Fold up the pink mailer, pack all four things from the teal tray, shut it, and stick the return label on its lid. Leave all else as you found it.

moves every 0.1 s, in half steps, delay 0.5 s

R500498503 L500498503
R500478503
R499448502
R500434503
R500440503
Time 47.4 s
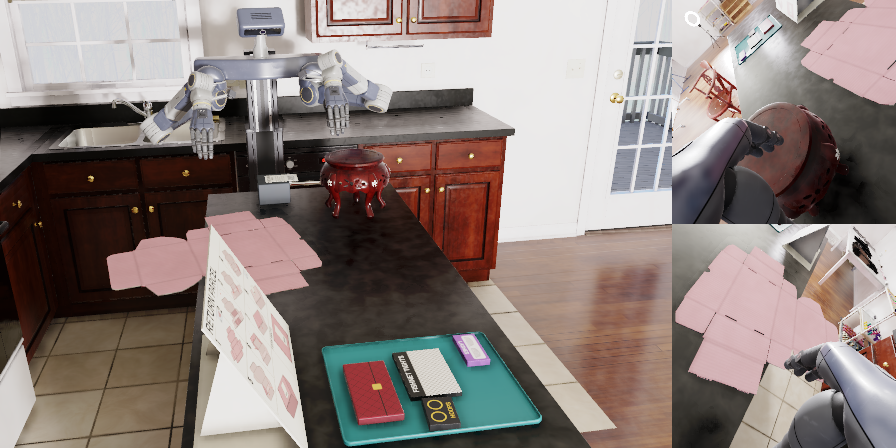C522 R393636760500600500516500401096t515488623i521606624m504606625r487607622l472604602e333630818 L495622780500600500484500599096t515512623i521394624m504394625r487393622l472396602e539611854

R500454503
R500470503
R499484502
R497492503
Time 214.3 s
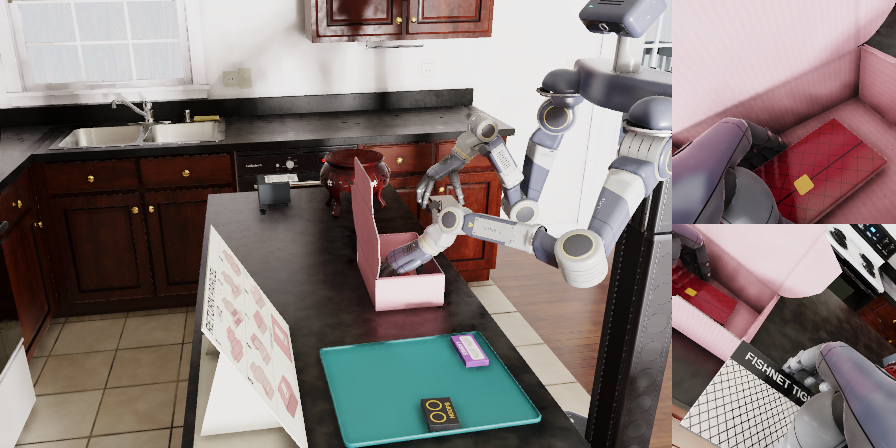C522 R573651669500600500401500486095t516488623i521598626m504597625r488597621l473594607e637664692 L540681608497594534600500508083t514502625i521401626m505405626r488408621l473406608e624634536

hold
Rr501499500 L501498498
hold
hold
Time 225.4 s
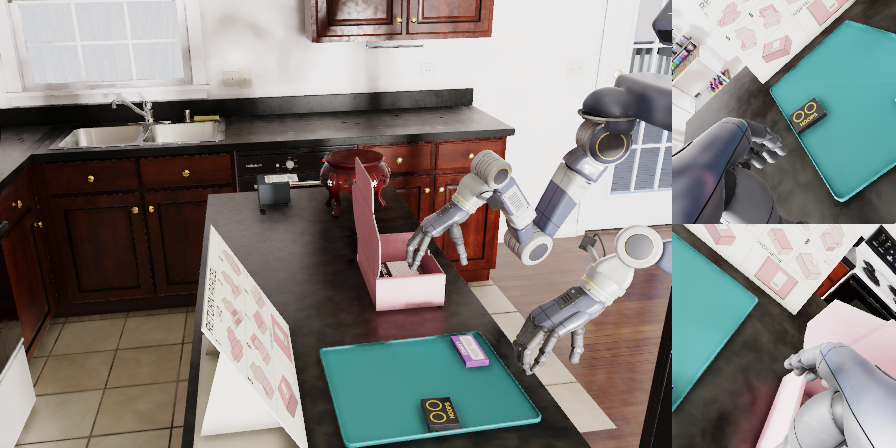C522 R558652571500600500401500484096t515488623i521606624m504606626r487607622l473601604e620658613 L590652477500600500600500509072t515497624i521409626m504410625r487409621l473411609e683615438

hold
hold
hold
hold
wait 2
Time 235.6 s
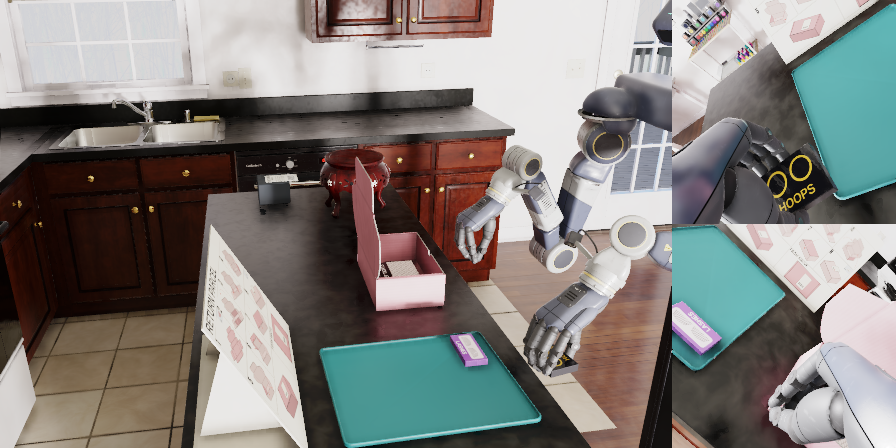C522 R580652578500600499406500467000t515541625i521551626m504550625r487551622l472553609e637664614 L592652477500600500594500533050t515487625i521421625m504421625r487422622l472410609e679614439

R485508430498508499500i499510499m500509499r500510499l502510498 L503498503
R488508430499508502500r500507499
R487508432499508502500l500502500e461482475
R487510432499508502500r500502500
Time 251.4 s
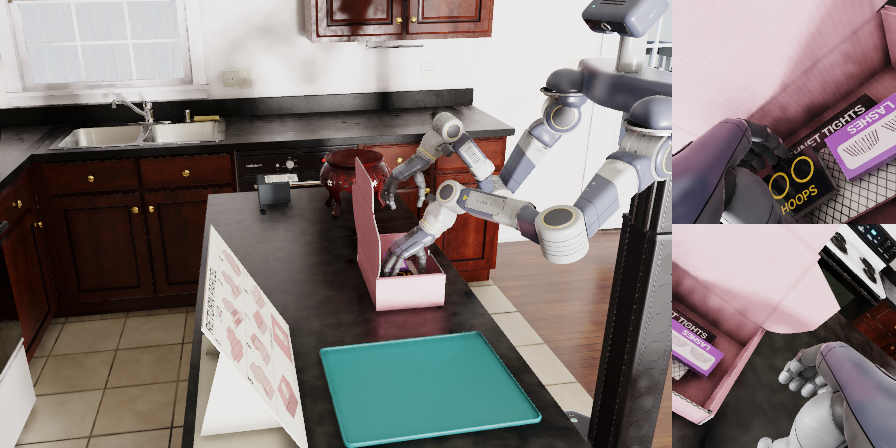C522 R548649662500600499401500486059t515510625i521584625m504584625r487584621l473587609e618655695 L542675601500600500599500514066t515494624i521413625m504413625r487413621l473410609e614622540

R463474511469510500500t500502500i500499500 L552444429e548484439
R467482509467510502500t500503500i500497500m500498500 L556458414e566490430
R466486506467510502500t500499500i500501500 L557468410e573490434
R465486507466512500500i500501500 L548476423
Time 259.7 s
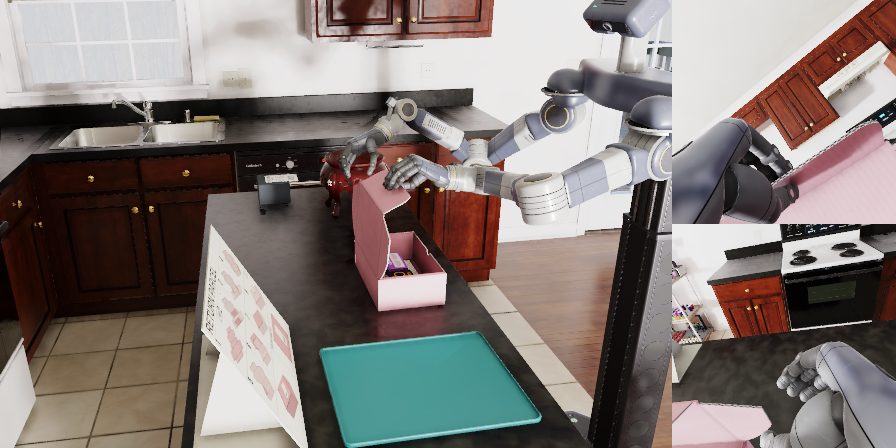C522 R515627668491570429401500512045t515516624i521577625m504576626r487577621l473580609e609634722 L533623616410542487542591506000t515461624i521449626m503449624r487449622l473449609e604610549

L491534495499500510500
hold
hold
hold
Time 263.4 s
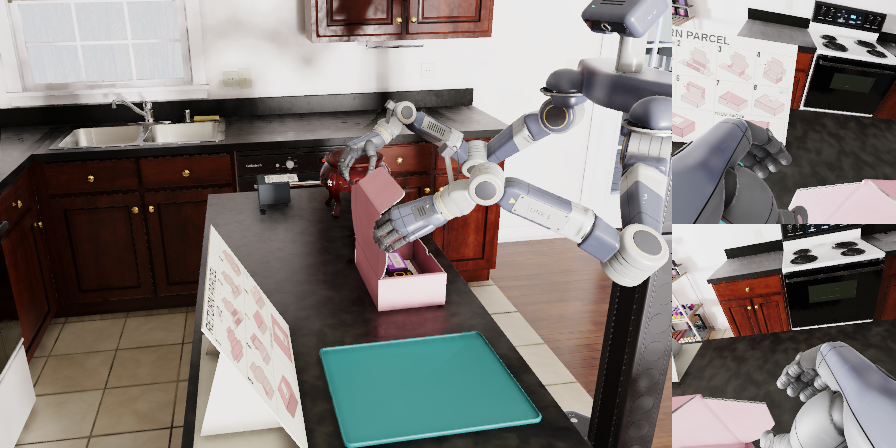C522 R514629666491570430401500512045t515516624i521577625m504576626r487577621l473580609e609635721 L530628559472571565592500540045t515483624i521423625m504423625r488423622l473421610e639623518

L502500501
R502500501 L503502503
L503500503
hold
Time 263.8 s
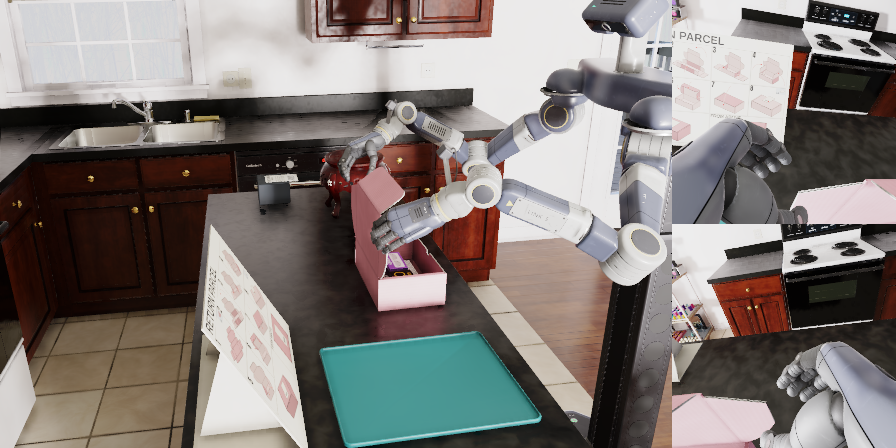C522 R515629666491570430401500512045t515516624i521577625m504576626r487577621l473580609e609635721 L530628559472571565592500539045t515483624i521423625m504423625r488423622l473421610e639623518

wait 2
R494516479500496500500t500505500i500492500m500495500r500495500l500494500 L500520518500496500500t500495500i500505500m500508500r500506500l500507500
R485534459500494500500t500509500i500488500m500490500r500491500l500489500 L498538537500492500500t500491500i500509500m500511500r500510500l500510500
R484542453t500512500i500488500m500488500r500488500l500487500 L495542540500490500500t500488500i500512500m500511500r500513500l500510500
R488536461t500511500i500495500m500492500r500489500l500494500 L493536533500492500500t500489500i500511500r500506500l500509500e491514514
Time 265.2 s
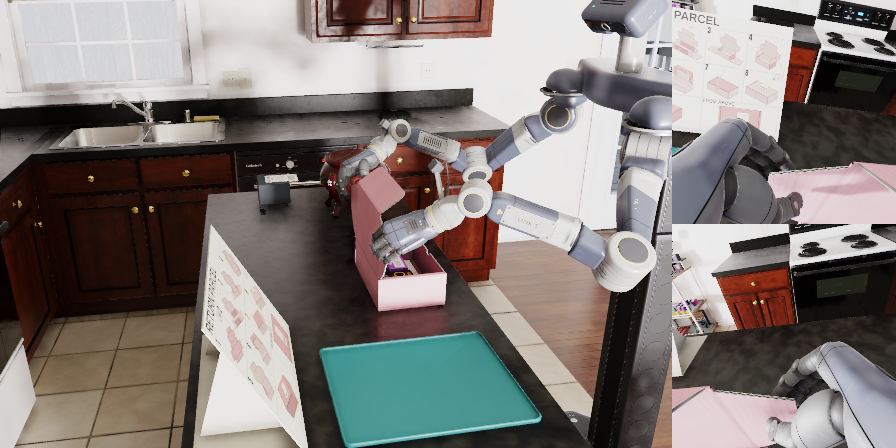C522 R511639655493570429401500510016t515531624i521562625m504562625r487563622l472565609e607638715 L527639569467571562589500546016t516469624i521439625m504437625r488438622l473436610e638629523

Rt500497501m500495500r500499500l500496500 Lt500501501i500503501m500504501r500501499l500506500
Ri500497500m500495500l500496500 Lt500502500i500506500m500506500l500505500
Ri500496500m500495500l500495500 Li500506500m500506500
Lm500506499
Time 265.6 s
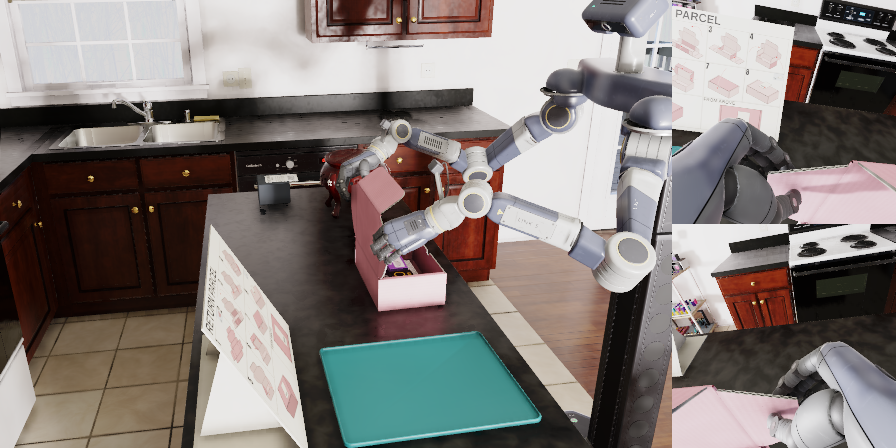C522 R511639655493571429401500511010t515534623i521559625m504560625r487559622l472561609e607638715 L527639569467571562588500547011t516466623i521442625m504438625r487441622l473439610e638629523

Ri500496500m500499500 Lt501493499i500504498m500501499
Rt500506498i500499499m500499499r500499500l501496500 Lt501487497i499506497m500502498r500501500
Rt501512497i500498499m500498499r500498499 Lt502483495i499506497m500503498l500504500
R503500500500502500500t501516496i500496498m500497498 L503498500500498500500
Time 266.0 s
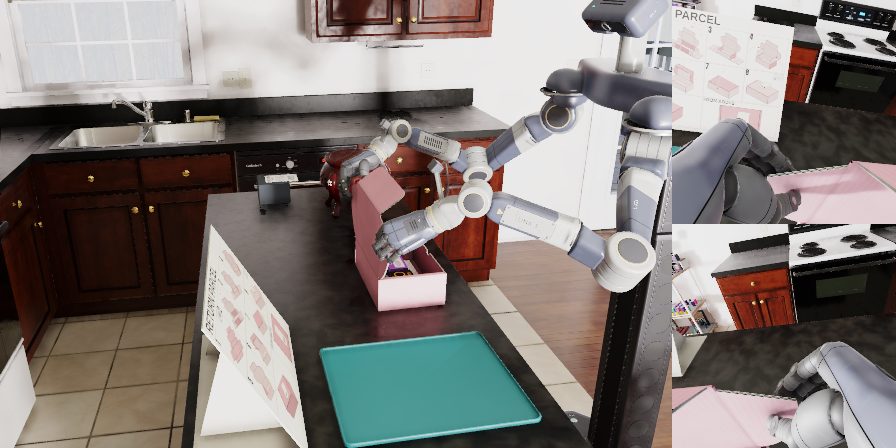C522 R511639655493571429401500511007t515532624i521554625m504553625r487557622l472555609e607638715 L527639569467571562588500547006t515467624i521447626m504446626r487443621l473446610e638629523

R507500501500516500500t501513496m500496497r500498499 L507500501498486499500t502484495i500506498r500501500
R514500502500530500500t501512496i500496498m500493497l500499500e517516501 L515500504498470499500
R519500503500536500500r501497499 L520500507500464500500r500501500
R522500502500536500500 L519500508500464500500
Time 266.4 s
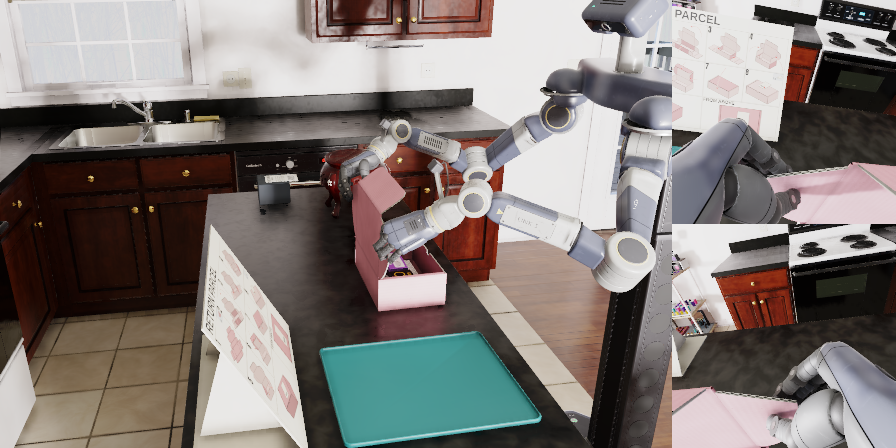C522 R511639655493571429401500511002t515534624i521551624m504552625r487557622l472551609e607638715 L527639569467571562588500547000t515465624i520452625m504448625r487443621l473448610e638629523

R525500498500536500500i500498499m501493497 L521500512500464500500i499507497m501504498r501503499e489516519
R528500495500536500500 L524498515500464500500e485514521
R530498492500534500500 L525498520500466500500e481514523
R533498486500530500500 L525498526500472500500e477512525
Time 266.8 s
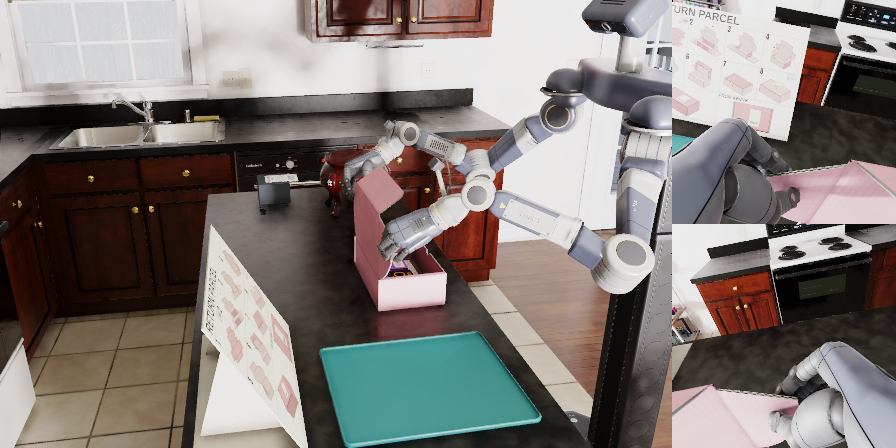C522 R513639655480570432404500529000t515536624i521549623m503552626r487557622l473550609e611642715 L529639570457571555578500562000t515464624i521452625m504447625r487443622l473451610e638632525

R532498480498526499500 L524498530500476500500e473508527
R530498476498522499500 L520498535500478500500e469502528
R527500471500516500500t502510497i499495498m501493496 L516498540502482501500t502488496i499510496e467498527
R524500468500512500500 L512500541502486501500
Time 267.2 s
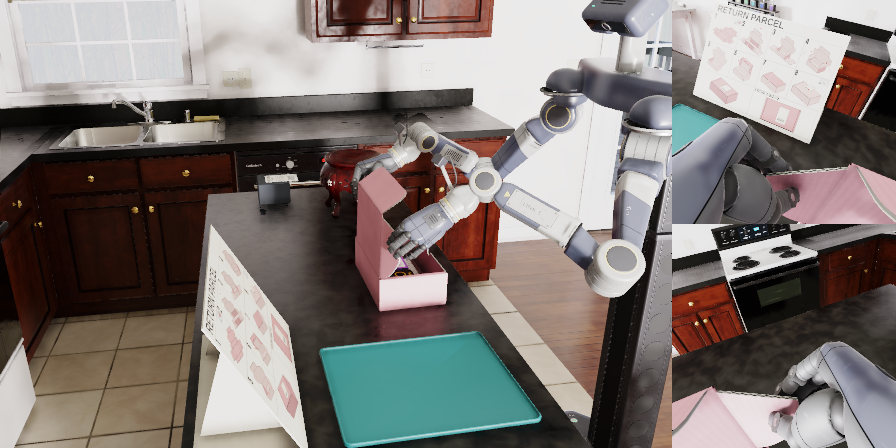C522 R517639655464570439414499551000t515536624i521550623m504553626r488558622l473549609e613646711 L533639571445571543561500579000t514464624i521452625m504447625r488442622l473451610e637635528

R521500465501510498500 L507500542500490500500
R515500463501508498500t499510497m500498499 L502500541498492499500
R512500461498504499500 L496500539500496500500t500489496i498510496m500502500
R511502462498502499500 L495500535500498500500t499488496m500500501
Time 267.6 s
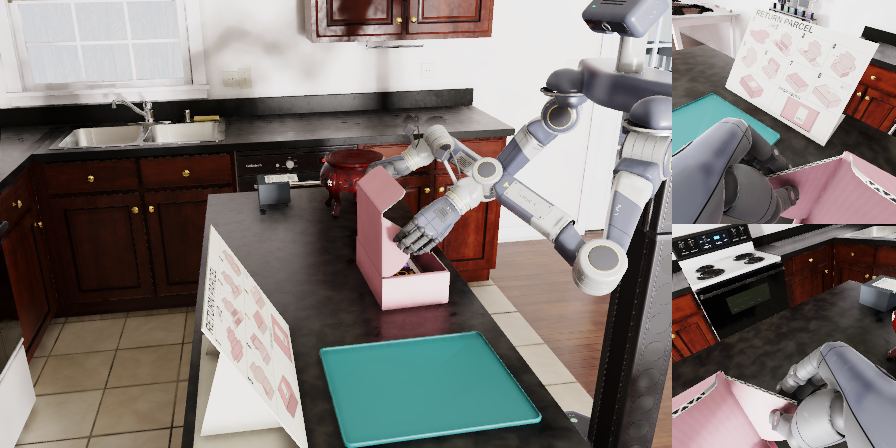C522 R523639651452570448426499568000t516538623i521552624m504550625r488554621l473549609e614649705 L537639577436571531543500590000t515462624i521449626m505448625r488445621l473451610e630637535

R513508466500498503500 L501506530499502502500t498489496m500501499
R516514472502494507500t496509497e512508502 L507512526498506506500
R524522478502492510500 L515522523495506509500
R527530483501492514500 L520530522493506512500t496490497
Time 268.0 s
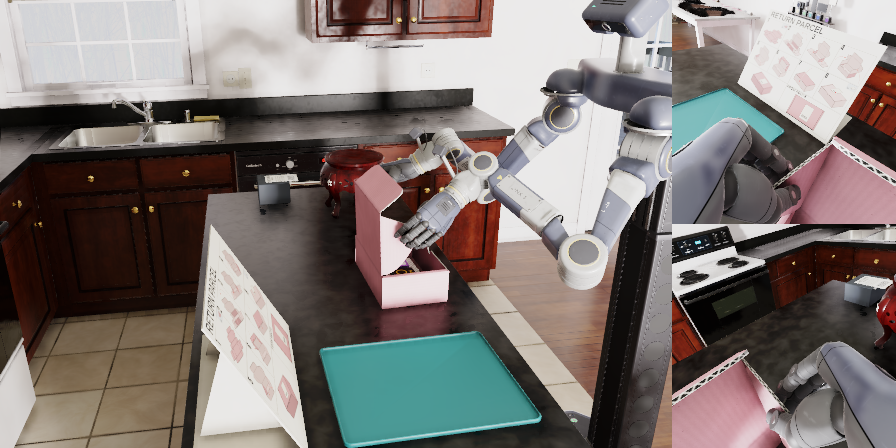C522 R525639646447570452433499574001t518537624i521556625m504551624r488554621l473549609e611649700 L538639584434571525535501594000t517462624i521446627m505450624r488446621l473451610e624637540

R527534486502492517500t494509497i500486496 L522532521491506514500e525520495
R526536485503492515500 L522534521491506514500
R523538485503494515500 L520538519490506512500
R523538488504496517500 L519538518488504514500
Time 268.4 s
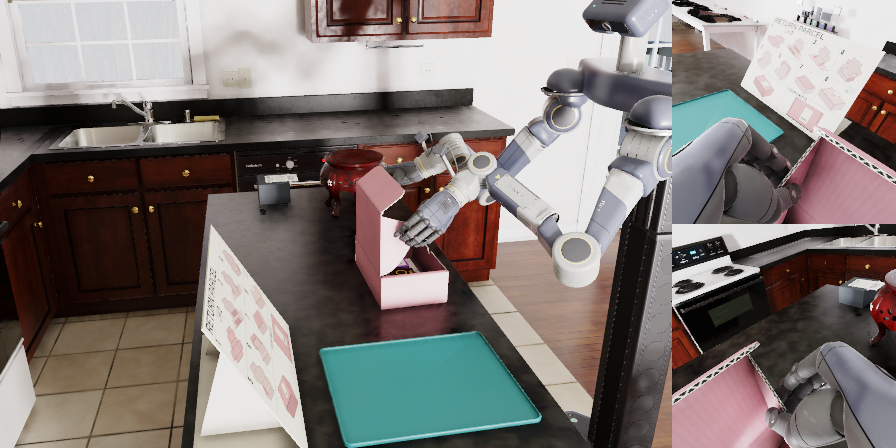C522 R528640644441567456435494576003t519538624i520559626m504552625r488554621l473549609e614651700 L539640586429568520533506594000t518461624i520443627m505448624r488446621l473451610e624638542

R523538488503496518500t495508497m500498500 L517538517490504515500
R523538488503496518500 L517538517491504514500t496491497i500517494m500502500
R522538489503496518500 L516538516490502512500e514512502
R519536490503498518500 L516538516488502514500e509508502
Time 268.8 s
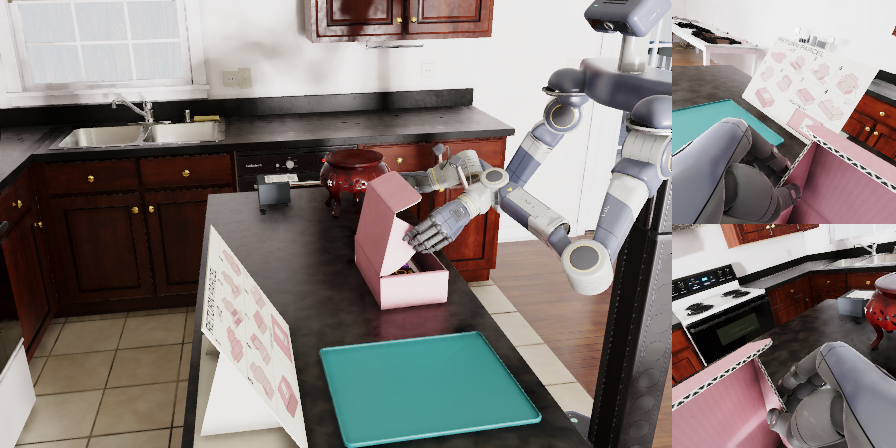C522 R534644644431559457437483576003t517538624i521561627m504551625r488554621l473549609e627658700 L545644587421559515530517594001t517461624i520442627m505449624r488446621l473451610e630643542

R516536490504498517500t497508497i499483494m500498498 L513538513491502514500
R515536489503498515500 L510538513493502512500
R512532489503498513500 L508536512491500511500
R512528486504498511500 L505532512491500508500t495492497
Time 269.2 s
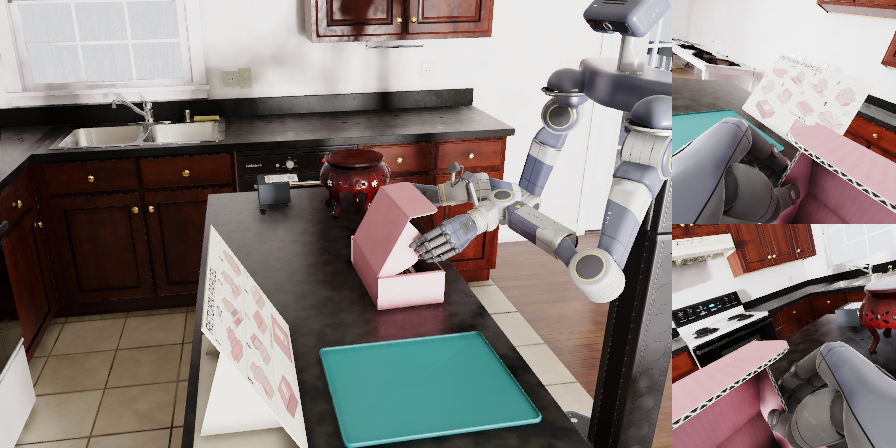C522 R538650645422548460443471577003t516537624i521561627m504549625r488554621l473549609e644665696 L549650588413549509525529593001t516462624i521442628m505450624r488446621l473451610e635647542

R507520485 L501522511
hold
R502510486501494498500
Rl496500500
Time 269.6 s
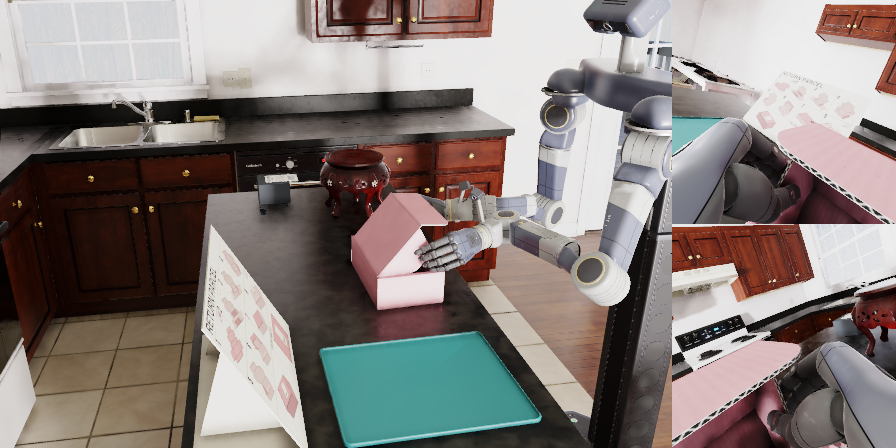C522 R540656646415538463449463578003t516536624i521560627m504547623r488554621l473549609e657667689 L551656589407537503518537591000t516462624i521442628m505451624r488446621l473451610e637649544

hold
Rt498508498i499488496l497500500 Lt496493498i499513496
R503508487t499503499i500496499l499500500 L498510506t499498499i500505499
Rt500499500i500501500m500501500r500501500l500501500 L499510504t500501500i500499500m500499500r500499500l500499500
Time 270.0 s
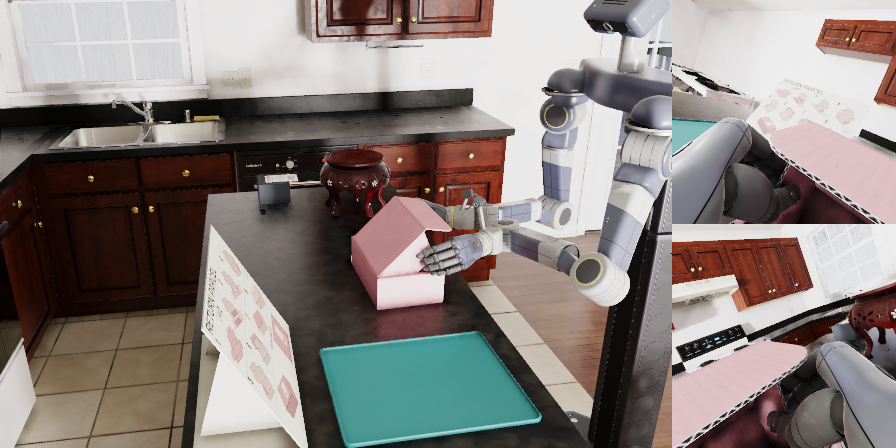C522 R541657646413535464452460578003t516535624i521560627m504547623r488554621l476550609e660667687 L552657590406535502516539591001t516462624i521442628m505451624r488446621l473451610e638650545

R506504492500494497500t500497500i500501500m500503500r500503500l500501500 L503504503t500503500i500498500m500498500r500497500l500497500
R510498498501496496500t499496500i500502499m500504500r500504500 L509498502501504496500t499504500i500498500m500496500r500496500l500496500
R516492506501498496500t499495500i500502499m500505500r500505500l499503500e541494456 L518492500501504496500t499504500i500494500m500495500r500495500l500495500e519506493
R525484513501496496500t499491500i500507499m500512501r500510501l498517500e560488441 L528486497499504494500t499511500i500487498m500486501r500488500l499483500e534512494
R538474524505494494500t499495500i500504498m500513502l498514500e571480437 L545476490496506492500t499508500i500491496m500487501r500491501
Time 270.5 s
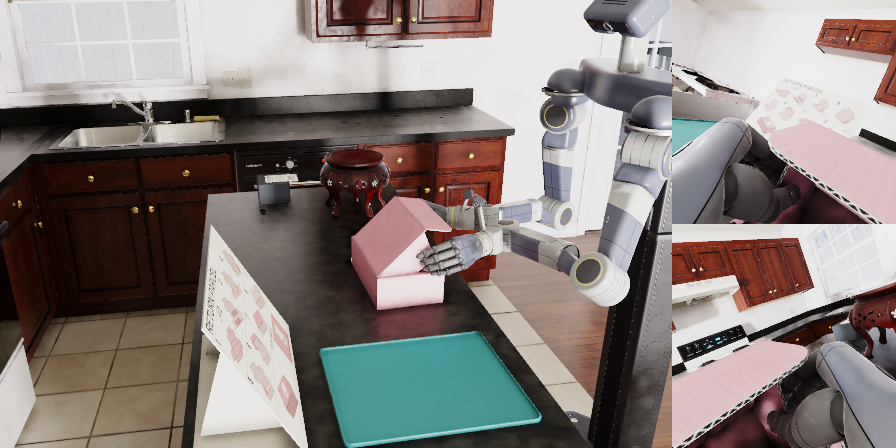C522 R541658645414535463451460578004t516535624i521562627m504547623r488554621l476552609e661667686 L552657590406535502517539590001t517462624i521440628m505451624r488446621l473451610e638650544

R544468531509490492500t499500500i500499498r500503501l497510500e564478454 L552466484492510488500t499498500i500498495m500497501r499501501l500494499
R530470538516486490500t500498500i500500499m500509501r499504500l498507500e532490496 L540466476486514483500t500503500i500497498m500494501r499497500l500494499
R516472537524484486500e497506531 L526470475482518477500t500503500i500498501r500496500l500495500
R502470538530480483500t500497500i500501500r500504500e466516550 L513470472480522471500i500499501
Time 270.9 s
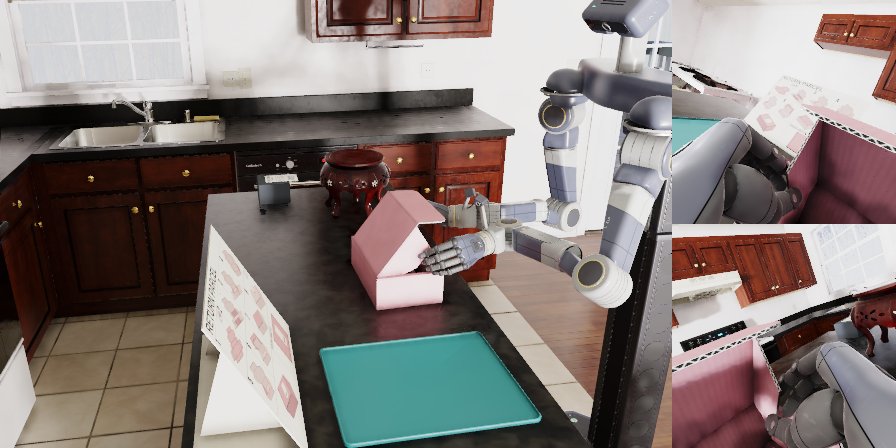C522 R543657646415537462448462577014t516530624i521567627m504552623r488559621l476554609e671666677 L554656590407537504519538590010t516467624i521438628m505446624r488441621l473445610e642651543

R493468536534476478500r500502500 L504466467477524468500m500497500
R486460530535472477500 L497458463474526465500r500499500
R478452526538470477500 L488450464473528464500
R471448520538470477500 L482444469474530463500e483400449
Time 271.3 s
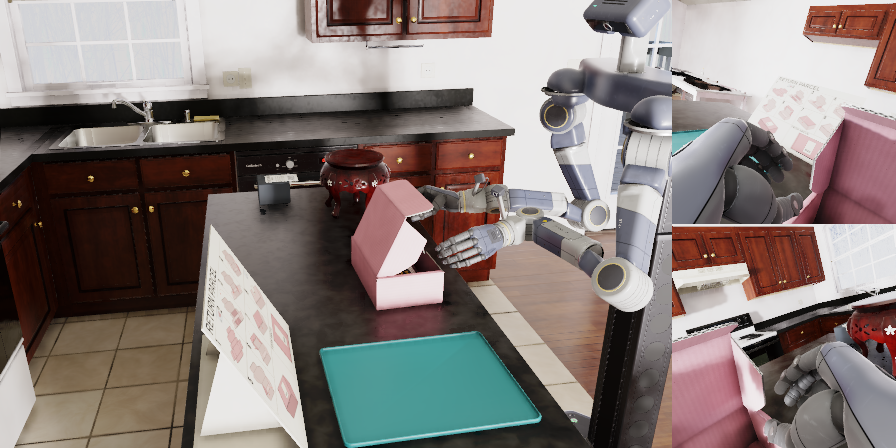C522 R551650652422547459440459568026t515526624i521569625m504567625r488567622l473570609e679663674 L564650585413548509532542585024t515472625i521431624m504435626r487434622l472432609e647645532

R462450518538470477500 L477442481472528461500e465390458
R454464511538468477500t500505500i500496500m500496500r500495500l500495500 L478440505474528463500t500508500i500492500m500492500r500492500l500492500e444392482
R445482501535466480500 L482438534477528462500t500510500i500490500m500490500r500490500l500490500
R434500489531462484500t500505500i500496500m500496500r500495500l500495500 L486436561478526461500t500509500
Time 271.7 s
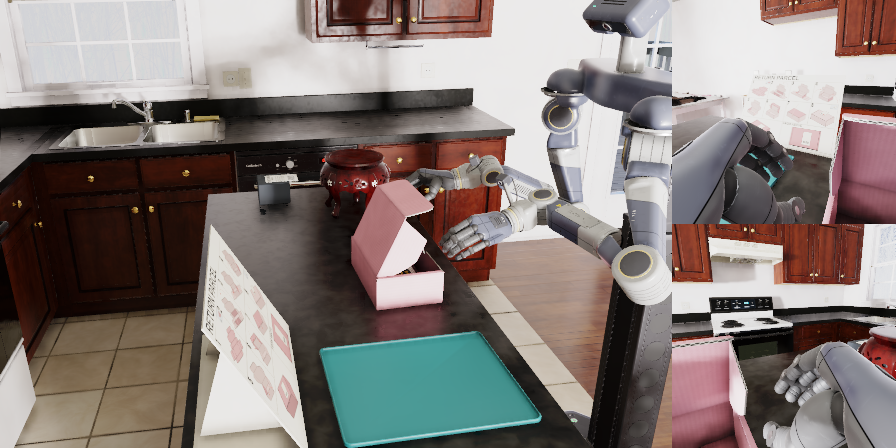C522 R550644659436565460424455548030t515524624i521570625m504569625r487570622l473572609e667666683 L565644579427567513554545571029t515475624i521430625m504431626r488430622l472428609e648634521

R426516480529458487500t500504500i500496500m500496500r500495500l500495500 L487438581479526459500e394406555
R422526474526458488500t500504500i500496500m500496500r500495500l500495500e453474516 L483446590482524459500e399414575
R421528470526458488500t500504500i500496500m500496500r500495500l500495500e427434509 L472458586487520463500e411436585
R424528463526456488500t500504500i500496500m500496500r500495500l500495500 L458478579493514468500e426462586
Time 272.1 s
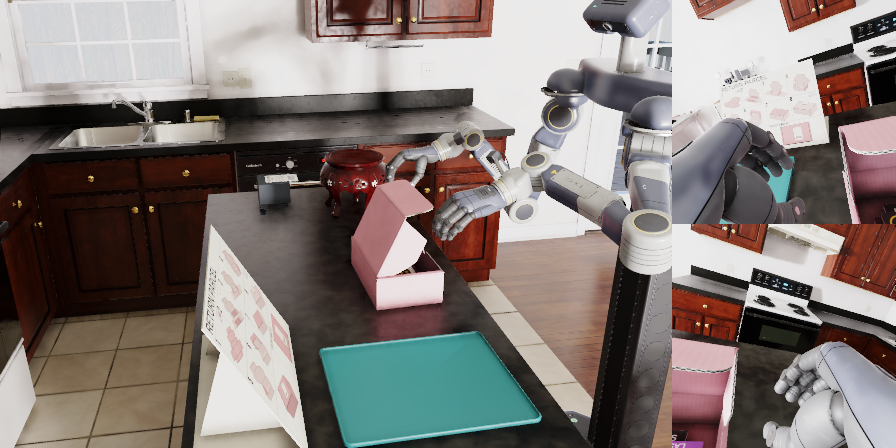C522 R542635663458585469409461515028t515525624i521569625m504568625r487569622l473571609e633662697 L561632575452587511579538548033t515477625i521429625m504429626r488428622l472427610e641612513

R435532456522454492500t500504500i500496500m500496500r500495500l500495500 L441500574499506470500e433482593
R452534442517452496500t500504500i500496500m500496500r500495500l500495500 L431514567503502474500e443490593
R470536430510452498500t500505500i500495500m500496500r500495500l500495500 L429520560505500478500
R483536421504450498500t500505500i500495500m500495500r500495500l500495500 L439516548504500483500
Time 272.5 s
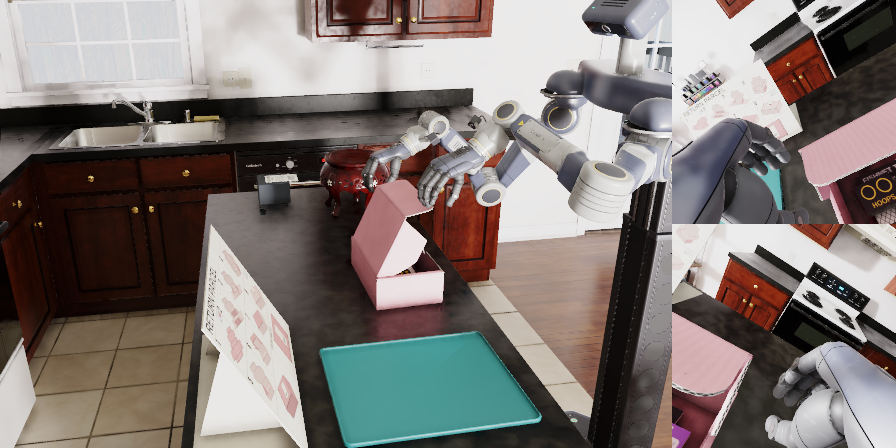C522 R524639658478596481407474474015t515532624i521563625m504562625r487561622l473563609e609646704 L557618593486599501596514524050t515485625i521421625m504420626r488420622l472419609e615588529

R489536416503448500500t500505500i500495500m500495500l500497500 L458512532503500487500
R491536417502450501500t500504500i500495500m500495500 L479508516502498494500
R491534420502452501500t500504499i500498500m500499500 L493504505
R497526432500460500500t500510497i499495498m500498499
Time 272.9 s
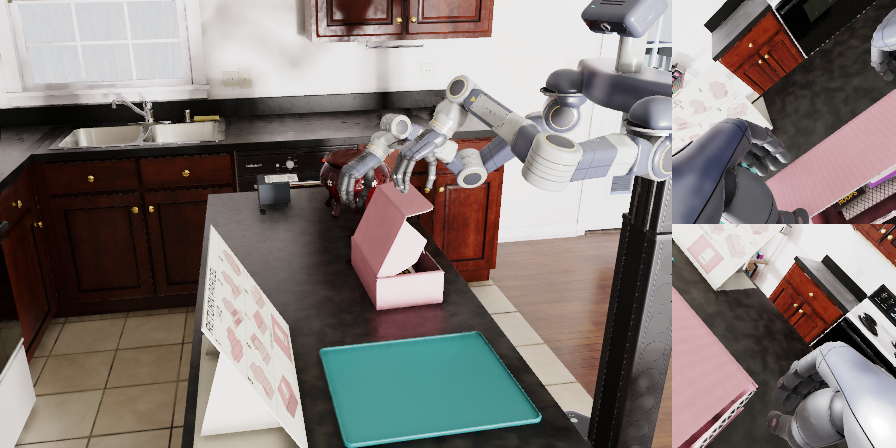C522 R511646648490599491422487439006t515537624i521558625m504557625r487555622l473557609e596633700 L544618609509600501598491519050t515486625i521421625m504420626r488420622l472419609e602585549

R500516453500474500500t501515494i499492496m500497498
R501510477502486501500t501507498i500496499m500499500
R502504494502494501500t501503499i500497499
hold
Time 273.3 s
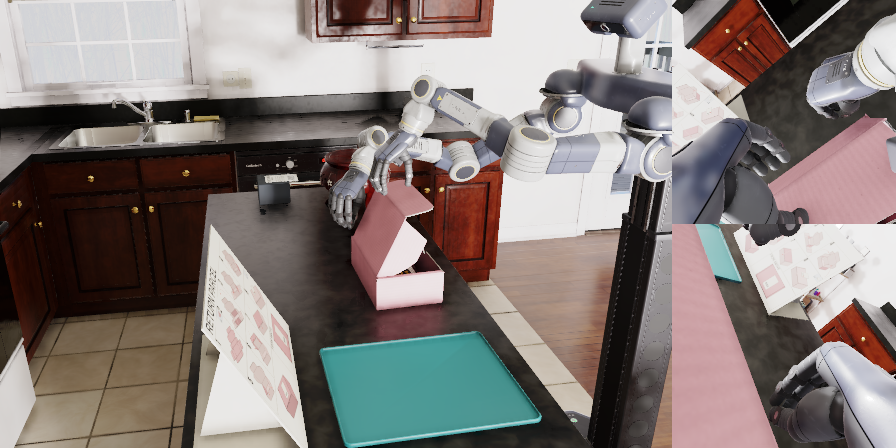C522 R508653632494599490447489416000t515541625i521553626m504552625r487551622l473553609e591627690 L536620616518598503597482518050t515486625i521421625m504420626r488420622l472419609e599585558

hold
hold
Ri500497499
hold
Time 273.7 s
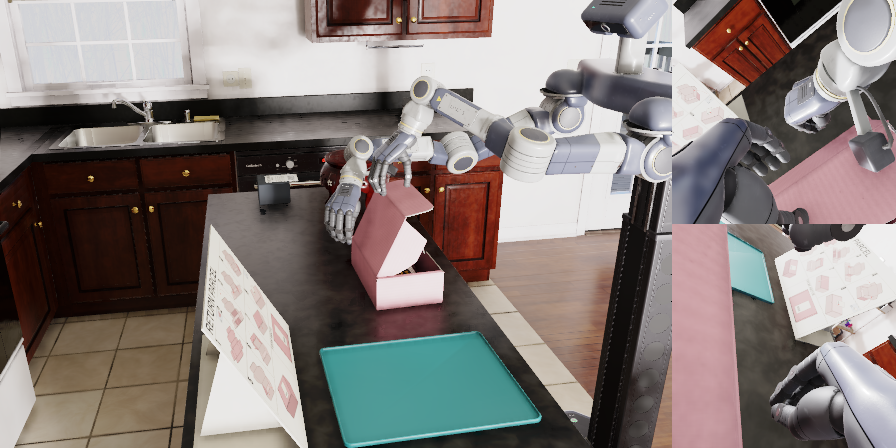C522 R507658621497599490467490406000t515544624i521554626m504551625r487551622l473553609e586617678 L535621616517598503597483519050t515486625i521421625m504420626r488420622l472419609e599585558

R507498501 L503496497
hold
hold
hold
L507520501500498500500
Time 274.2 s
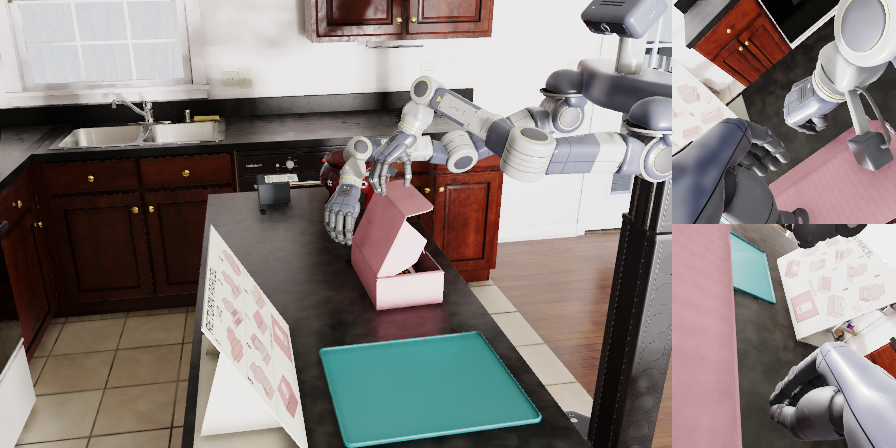C522 R507658621497599490467490406000t515543624i521553626m504551625r487551622l473553609e586617678 L535621616517599503597483519050t515486625i521421625m504420626r488420622l472419609e599585558

L512538502500496500500
L517538501500496503500
L522528502498498506500
L527524505497500510500e504508485
